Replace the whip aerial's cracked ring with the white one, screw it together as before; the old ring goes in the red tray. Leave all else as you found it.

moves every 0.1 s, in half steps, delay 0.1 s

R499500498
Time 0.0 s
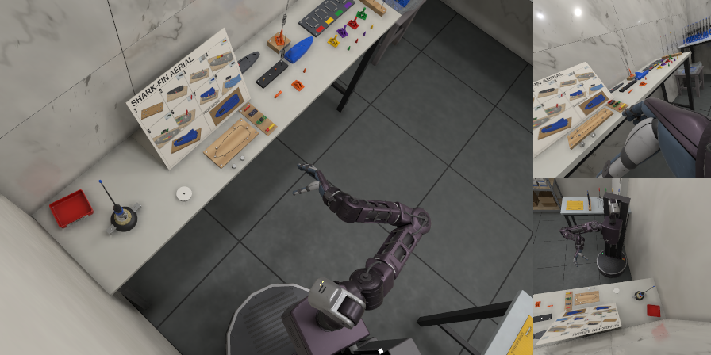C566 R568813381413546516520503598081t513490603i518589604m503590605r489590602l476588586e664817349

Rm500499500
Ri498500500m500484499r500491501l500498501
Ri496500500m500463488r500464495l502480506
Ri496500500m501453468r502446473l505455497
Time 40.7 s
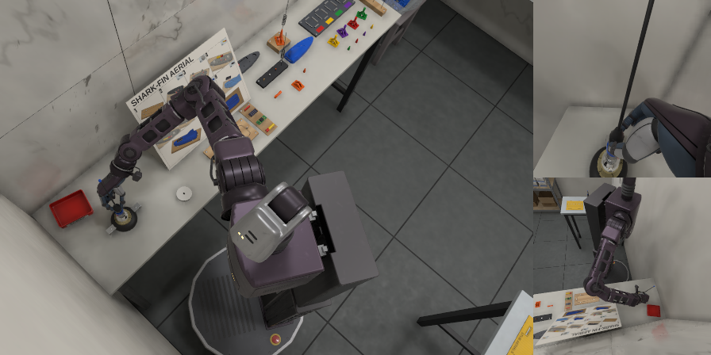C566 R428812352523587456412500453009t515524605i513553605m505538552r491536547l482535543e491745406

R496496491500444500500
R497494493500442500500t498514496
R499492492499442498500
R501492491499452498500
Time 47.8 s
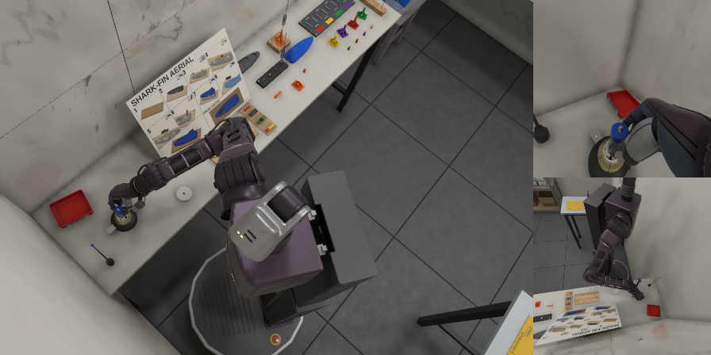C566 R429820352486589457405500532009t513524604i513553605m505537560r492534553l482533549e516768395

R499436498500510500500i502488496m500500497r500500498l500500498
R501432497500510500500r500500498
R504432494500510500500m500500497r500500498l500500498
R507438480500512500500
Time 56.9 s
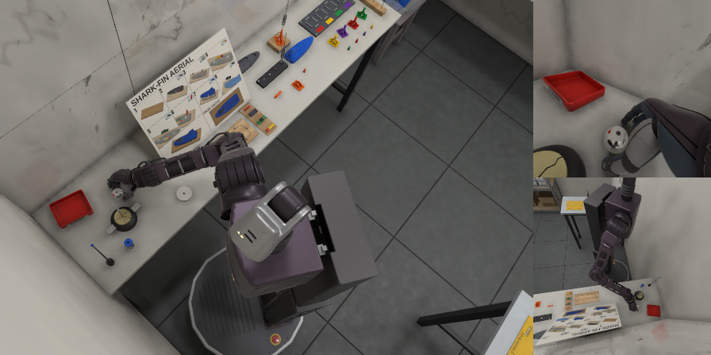C566 R421840374472590466423500564037t513505604i513574605m505536562r492534556l482533550e513775387

R512448478502488499500t500496500
R527442456502484499500i500501500
R543458432502482499500e527482517
R549482416500482500500
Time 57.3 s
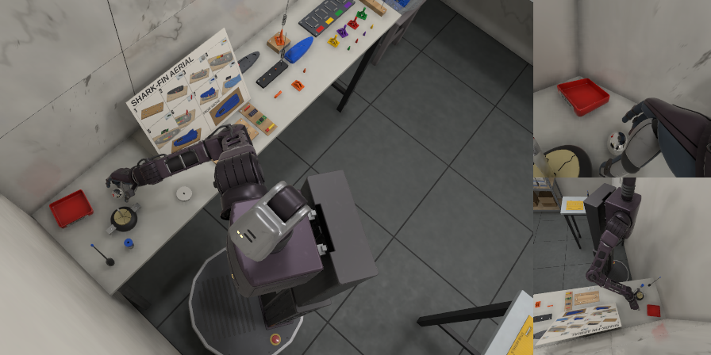C566 R425830368476590465418500557045t513500604i513578605m505536562r492534556l482533550e517771392

R531508418500484500500
R506524430502486499500t500506500i500495500
R490528456502490499500
R491524480i500495500
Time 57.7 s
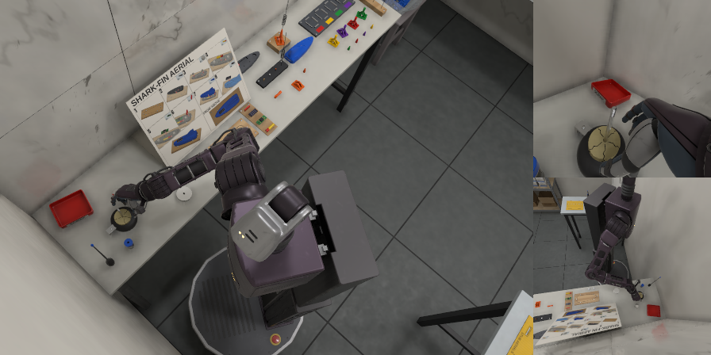C566 R430832353480591463412500548041t513503604i513576605m505536562r492534556l482533550e517775387

R497514493t500504500i500495500
Rt500504500i500495500
Rt500504500i500495500
Rt500504500i500495500
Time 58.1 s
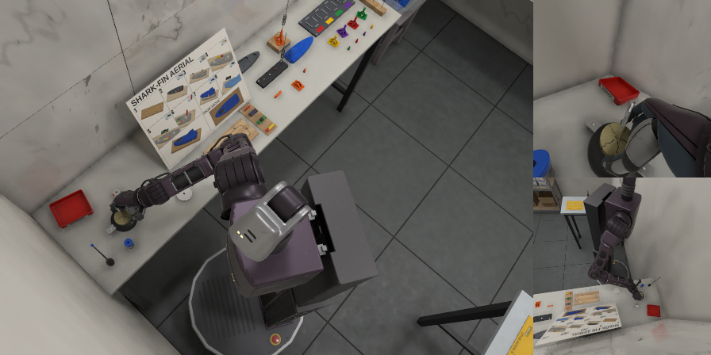C566 R429834352480591463412500547033t513508604i513570605m505536562r492534556l482533550e517776386

Rt500502500i500497500
Rt501507500i501492500m500500499r500500498l500500499
Rt501513499i501487499m500500497l500500498
R499492498t501514499i501487499r500500497l501500498
R499476498500498500500t500516498i501486498m500500497l501500498
R499456498500496500500m500500497r500500498l501500498
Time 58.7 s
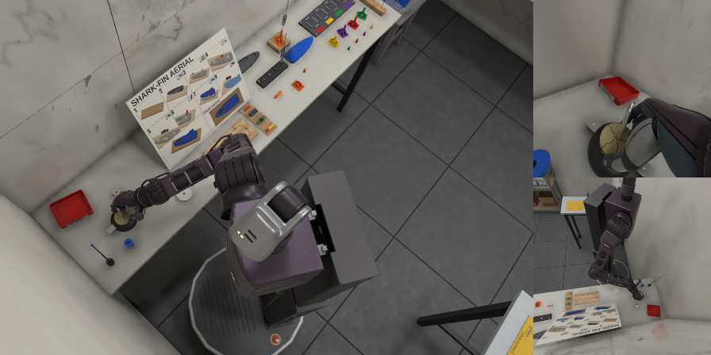C566 R429833352480591463412500547031t513509604i512568605m505536560r492534553l482533548e517775387

R500438500500496500500t501515498r500500498l500500498
R499430498500496500500m500500497r500500498l500500498e490466539
R501426497500496500500e487464540
R499428498500496500500i501485498m500500497r499500498l500500498
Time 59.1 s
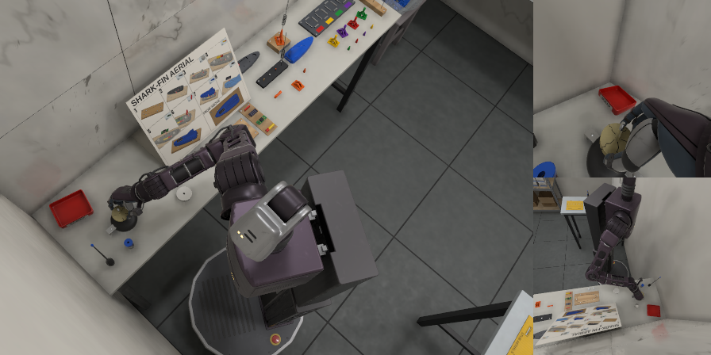C566 R429821352481591463410500544030t512510604i512568605m505537556r492534551l483533546e515769394

R499428498500496500500
R491432499500496500500m500501498r500500498l500501499
R477442501499494498500
R448466506500494500500
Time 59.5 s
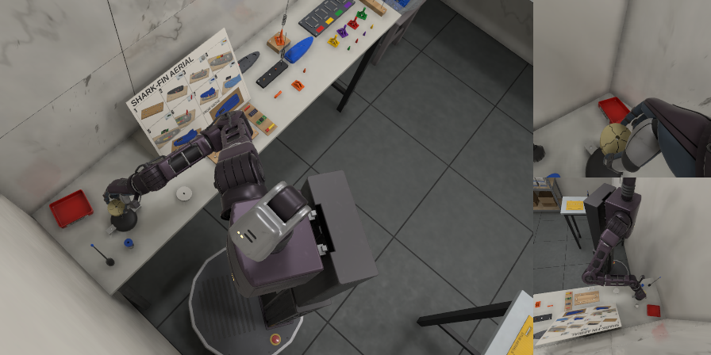C566 R428807352482591462409500542030t512509604i512568605m505537553r492534549l482533544e511763399

R421506509500494500500r500501499l500501499
R403536512500494500500
R399546512500494500500
R397550513500494500500
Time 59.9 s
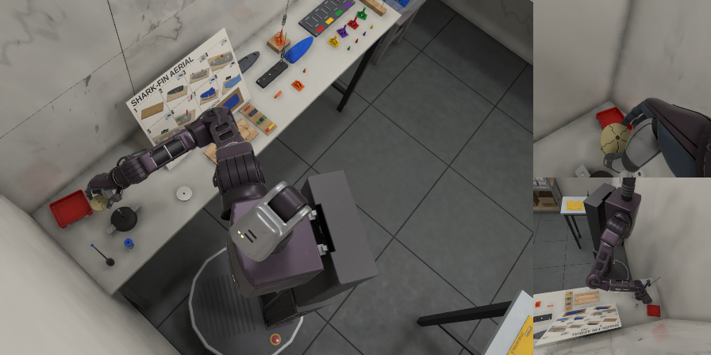C566 R412809354484591461407500538031t512509604i512568605m505537553r492535548l482535543e498764396

R397552513500494500500r499501499
R405556512501494502500
R420564510501494502500
R446562505501494502500
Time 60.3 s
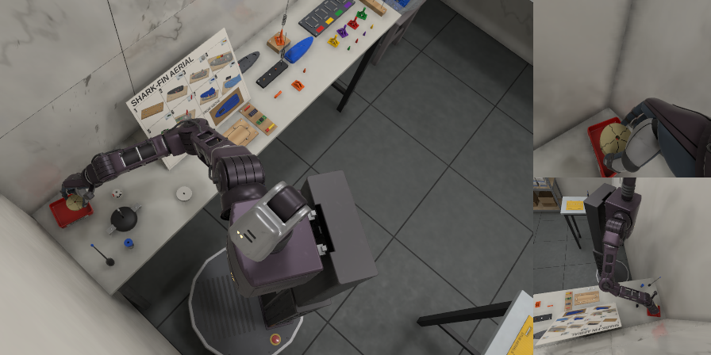C566 R392820357486591460406501534031t512509604i512568605m505537553r491535547l482535543e482766386

R473552503
R494536500
hold
hold
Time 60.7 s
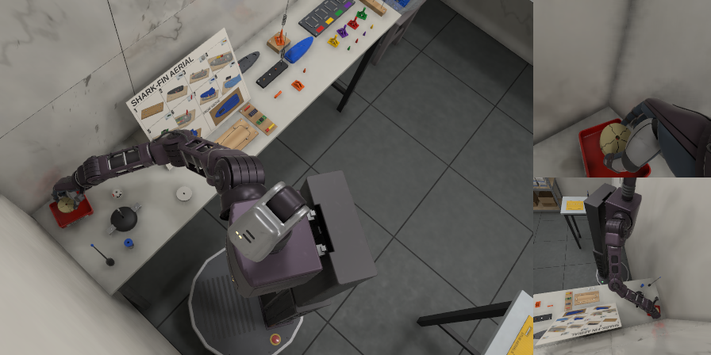C566 R387829358487591460405500532031t512509604i512568605m505537553r491535547l482535543e477768381

R501500497
R501500497
R501502497
R503512497
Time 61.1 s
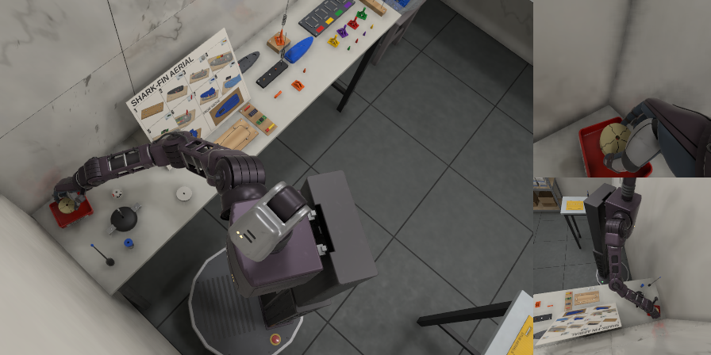C566 R387830358487591460405500532031t512509604i512568605m505537553r491535547l482535543e477768380

R505526496
R507536495
R507536495
R505528496
